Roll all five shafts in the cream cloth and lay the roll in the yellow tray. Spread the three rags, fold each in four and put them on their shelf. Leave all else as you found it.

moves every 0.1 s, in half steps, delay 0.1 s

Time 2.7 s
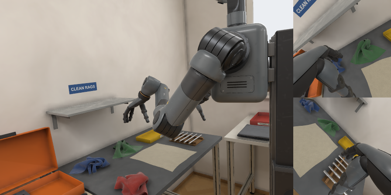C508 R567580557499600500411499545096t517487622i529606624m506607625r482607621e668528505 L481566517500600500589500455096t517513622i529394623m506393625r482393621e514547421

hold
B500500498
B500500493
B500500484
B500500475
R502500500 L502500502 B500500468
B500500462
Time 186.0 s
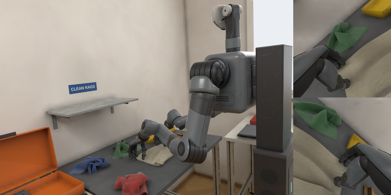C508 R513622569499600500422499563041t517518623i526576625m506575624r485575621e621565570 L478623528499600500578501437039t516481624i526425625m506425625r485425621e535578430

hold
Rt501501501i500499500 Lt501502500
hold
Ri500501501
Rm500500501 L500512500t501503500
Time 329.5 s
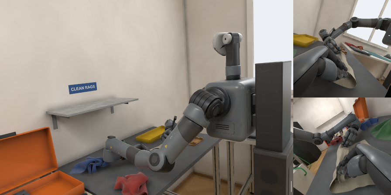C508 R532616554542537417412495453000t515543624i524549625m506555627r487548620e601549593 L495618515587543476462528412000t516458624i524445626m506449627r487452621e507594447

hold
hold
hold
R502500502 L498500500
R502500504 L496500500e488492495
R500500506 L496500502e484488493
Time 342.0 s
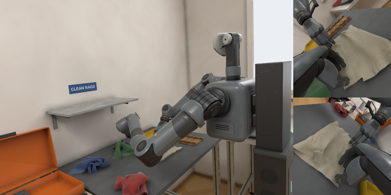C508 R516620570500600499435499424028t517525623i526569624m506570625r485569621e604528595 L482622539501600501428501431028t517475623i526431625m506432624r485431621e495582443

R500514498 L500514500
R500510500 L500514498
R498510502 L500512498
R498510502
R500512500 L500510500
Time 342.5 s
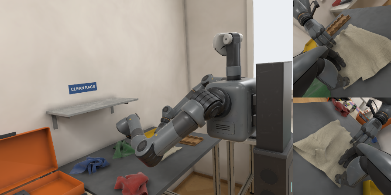C508 R516623570499600499434499424028t517525623i526569624m506570625r485569621e604529595 L482623539500600501428501431028t517475623i526431625m506432624r485431621e495582443

R500512500
Lt500500501
R500512502t500502500i500499500m500499500r500496500
Rt500506499i500497500m500498500r500495500
Rt500507499
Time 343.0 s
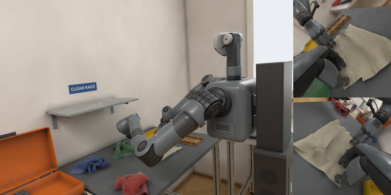C508 R516623570499600500434499425026t517526623i525568624m506568624r486566621e604529595 L483622539500600501428501431028t516476624i526431625m506432624r485431621e495582443

hold
Rt500502500m500499500r500498500
Lt501500500
Rt500499501r500498500
Rt500498501
R500512502502500498500 L500510500498500500500
Rr500499500 L500510500496500502500
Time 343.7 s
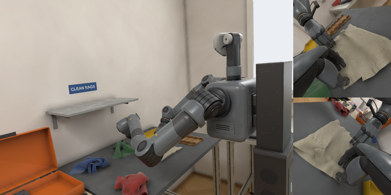C508 R516623570499600500434499424020t517531623i525566624m506567624r486562621e603529595 L482623539499600500428500431027t517475624i526431625m506432624r485431621e495582443

R502510502502500498500
Lt501501500
Rt500497500 L498512498m500499500
hold
hold
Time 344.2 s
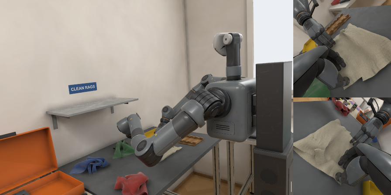C508 R516623570500600501434500425022t517528623i525566624m506567624r486561621e603529595 L482623539499600500428499431028t517476624i526431625m506431624r485431621e495582443

hold
R500512502t500506500i500497500m500498500 L500510500t500495500i500504500m500504500r500505500
R500512500t501516496i499491498m500495499 L502512502
R498510500t503526491i499486496m500492498 L502512502t500495500i500505500m500504500r500505500
R498510498t503524490i499486495m500492497r500498500 L502512502t500495500i500504500m500504500r500505500
R498508500i499489496m500494498r500497500 L502510502t500495500i500505500m500504500r500505500
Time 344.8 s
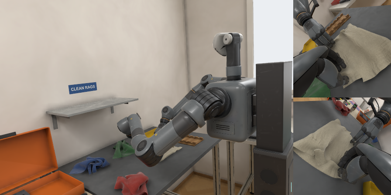C508 R516624569500600501434500425000t518543619i525559622m506560622r486561621e603529594 L483623540499600500428499431019t516471624i525436625m506436624r486437621e495582444

R498510500t502516493m500495499 L502510502t500495500i500505500m500504500r500506500
R498510498i499488496m500494499r500498500 L502510504t500494500i500505500m500504500r500506500
R498510498t502517492r500498500 L502512502t501494500i499505500m500504500r501506500
R496510498t502518492i499487496m500494498r500498500 L502510502t501494500i499505500m500504500r501506500
R496512498m500494498r500498500 L502512502t501494499i499506499m500505500r501506500
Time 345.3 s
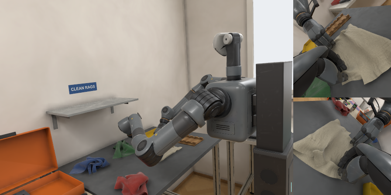C508 R515623568500600500434500425000t518543620i525558623m506558623r487557621e602529594 L484622541499600500428499431004t517464624i524443625m506443624r487447621e495582444

Ri499486495 L500512502t500493499i499506499m500505500r501506500
Rt503520491m500493497r500498500 L500510502i499506500m500505500
R500510500i499486495 Lt500494500m500505500
Lt501498500i499506499m500506500
Lm500506499
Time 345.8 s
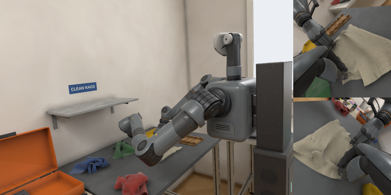C508 R515623568500600500434500425000t518543620i524558624m506558623r487555621e602529594 L485622541499600500427499431000t516463625i524448625m506448626r487452621e495582444

Ri499485494m500492497 Lt502483494i499510496m500505497
Rt503521490 L496512498t504471489i499516494m500507496
Lt505463482i498520490m500510494
R500512502r500499500 Lt505464483
hold
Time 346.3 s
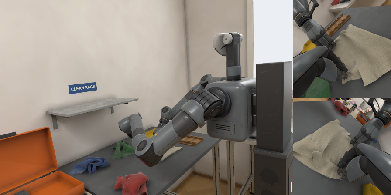C508 R514623568500600500434500425000t518543621i524558624m506558624r487554621e602529594 L484623541499600500427499431000t515461624i524449625m506448625r487452621e495583444

hold
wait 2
R502500500502500502500 L500498498502498502500
R504488496506500504500 L502486494506498504500
R506478494508500506500 L504480494508500506500
R508474494508500506500i499484494 L506478492508500506500
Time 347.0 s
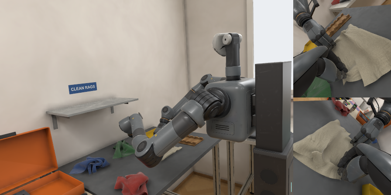C508 R515622568497600503434500425000t518544620i525558624m506556623r487554621e604526595 L484621540496600503428499431000t513459624i524450624m506448625r487452621e495583441

R508480494508500506500t503520490m500494497r500499500 L506480492508500508500
R506484494508500508500 L506484492508500508500
R506488494508500508500i499483493 L506488494508500506500
R506486494508500506500m500493498 L506488494508500506500
R506486492508500506500t503521490 L506488492508500508500
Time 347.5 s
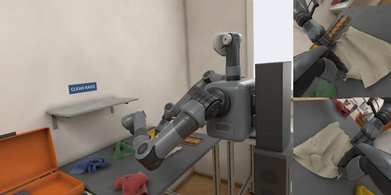C508 R516617566490599510434501425000t518544620i525558624m506555623r487553621e608521595 L486616539489599510428499431000t513459624i524451624m506448625r487452621e496583435

R506486492508500506500 L506488492508500508500
R506488494508500506500r500499500 L506488492508500506500
R506490494510498508500i499482493m500493497 L506488494508500506500
R506488494508498508500 L506488494508500508500
R506488494508500506500 L506488492508500508500
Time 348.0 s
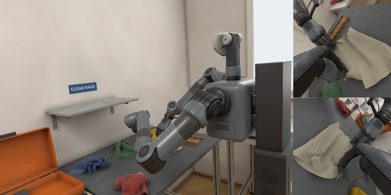C508 R518613564482597518435502424000t518544621i525558625m506555624r487552621e611516595 L488612537481597518428499431000t513459624i524451624m506448625r487452621e498583430

R506488494508500506500t503522489 L506488492508500506500
R508488492508500508500r500499500 L506488492508500506500
R508486492508500508500 L506488492508500508500
R508486492508500506500i498481492 L508488492508500508500
R506486492508500506500m500492496 L508486492508500508500
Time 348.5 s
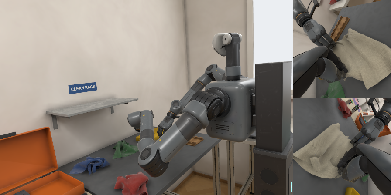C508 R519609563476594525434503425000t518545621i525559625m506555624r487551621e612511593 L489609536475594524428499430000t513459624i524451624m506448625r487452621e500584425

R508486492508500506500 L506486492508500506500
R508486492508500506500 L506486492508500506500
R508486492508500508500 L508486490508500508500
R508486490510500508500 L508486490508500508500
R508486490510500506500 L508486490508500506500
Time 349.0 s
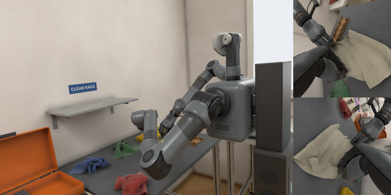C508 R522606561469590531434504425000t518544621i525558625m506555624r487551621e613504591 L491605534469590531428499430000t513459624i524451624m506447625r487452621e502584419

R508486490508500506500 L508486492508500508500
R508486490508500508500 L508486492508500508500
R508486492508500508500 L508486490508500506500
R508486492508500506500 L510486490508500506500
R508484490508500506500 L508486492508500508500
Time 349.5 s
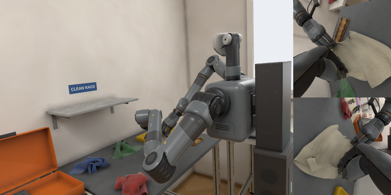C508 R524602559463585538434505425000t518544621i525558625m506555624r487551621e612496586 L493601531463585537428499430000t513459624i524451624m506448625r487452621e505584414

R508486490508500506500 L506488492508500506500
L504494496504500504500
hold
hold
L500500500
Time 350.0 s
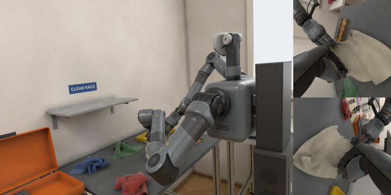C508 R525600557460582542433505426000t518544621i525558625m506555624r487551621e611493584 L494599530459582540428499430000t513459624i524451624m506448625r487452621e506584412

hold
hold
hold
hold
hold
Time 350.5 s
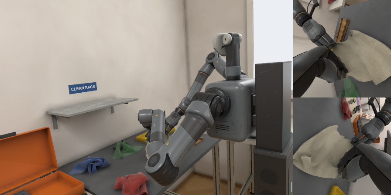C508 R525600558460582542433505426000t518544621i525558625m506555624r487551621e611493584 L494599530459582540428499430000t513459624i524451624m506448625r487452621e506584412

Le481468487
L502500500e463434476
Le457420478
Le461418482
Le467418487
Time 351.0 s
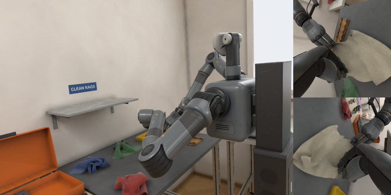C508 R525600558460582542433505426000t518544621i525558625m506555624r487551621e611493584 L494599530459582540428498430000t513459624i524451624m506448625r487452621e497568408

Le472422491
L502500500e476426495
Le478426501
Le484436501
Le488442503
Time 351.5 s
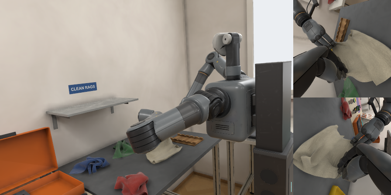C508 R525600558460582542433505426000t518544621i525558625m506555624r487551621e611493584 L494599530459582540429498430000t513459624i524451624m506448625r487452621e491548407

Le490446506
L500500498e492450508
Re502498500 Le494456508
Le496464508
L502500500e496466510
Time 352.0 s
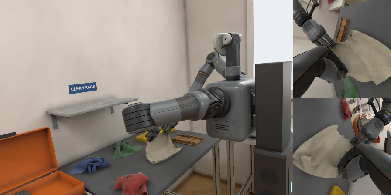C508 R525600558460582542433505426000t518544621i525558625m506555624r487551621e611493584 L494599530459582541429499430000t513459624i524451624m506448625r487452621e489536410

Le496464508
R502496498 L502498498
R506490496504500502500 L506492494502500502500e504482496
R508486492506500504500 L508488492504502504500e506480496
R508486490506500506500e508492496 L508486492506502504500e506468496
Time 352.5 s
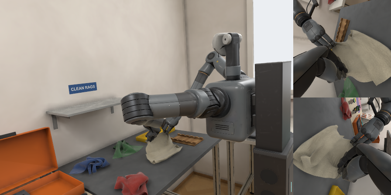C508 R525598557460581543433506426000t518544621i525558625m506555624r487551621e611490583 L495598530458581541428498430000t513459624i524451624m506448625r487452621e489529410

R508486490e516502505 L508486494506500504500e506460500
R506488494504500504500e516502505 L508486496506500504500e506454504
R508488494506500504500e514500503 L508488492504500504500e508456504
R508488492506500504500e514500503 L509488488504500504500e510470496
R508486492504500504500e514500503 L509488488504500504500e510484492
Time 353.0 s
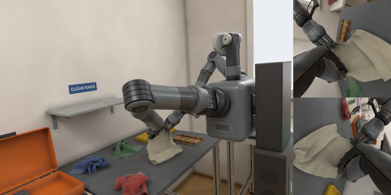C508 R527595555456577546433506426000t518544621i525558625m506555624r487551621e615490584 L497594528455577545428499430000t513459624i524451624m506448625r487452621e491518410

R508486492504500504500e512500503 L508488490504500504500e510490490
R506488492504500504500e510500502 L508488494504502504500e508490492
Re506500500 Le504494496
hold
L500500500
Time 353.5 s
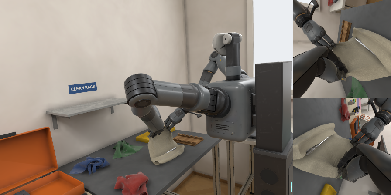C508 R529592554454574548433506426000t518544621i525558625m506555624r487551621e617490584 L499592526453574548428499431000t513459624i524451624m506448625r487452621e493517409

hold
hold
hold
hold
hold
Re494498504 Le496498502
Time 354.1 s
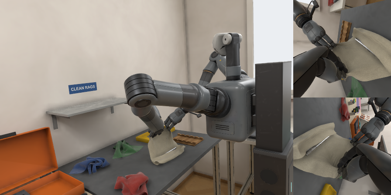C508 R529592554454574548433506426000t518544621i525558625m506555624r487551621e617490584 L499592526453574548428499431000t513459624i524451624m506448625r487452621e493517409

R502500500
Re488496507 L500502498e494494506
Re484494509 Le492494506
R500500500e480492509 L500500500e490494506
Re480494509 Le490494506
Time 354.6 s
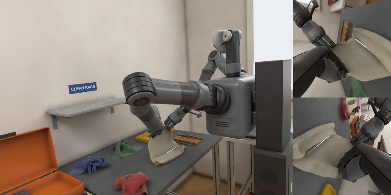C508 R529592554454574548433506426000t518544621i525558625m506555624r487551621e614489586 L499592526453574548428499431000t513459624i524451624m506448625r487452621e491515410

R500502500e480494511 Le490494508
Re478494511 Le490494506
Re478492511 Le492494506
Re478492509 Le492494506
Re478492509 Le494496506
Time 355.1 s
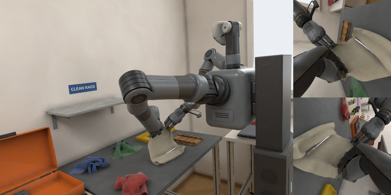C508 R529592554454574548433506426000t518544621i525558625m506555624r487551621e608486589 L499592526453574548428499431000t513459624i524451624m506448625r487452621e488513412

Re478494509 Le494496504
Re478494509 Le496496504
Re480494507 Le498496504
Re480494505 Le500496502
Re482494505 L502498500e500498502
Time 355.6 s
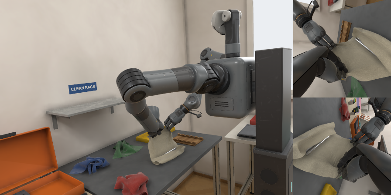C508 R528592553454574548433506426000t518544621i525558625m506555624r487551621e602484591 L499592526453574548428499431000t513459624i524451624m506448625r487452621e487512413

Re484496503 L502498500e502498500
Re488496503 Le504498500
Re488496501 L500500500502498500500e504498500
Re490496500 L500498500e504498500
Re492496500 L500498500500500500500e504498500
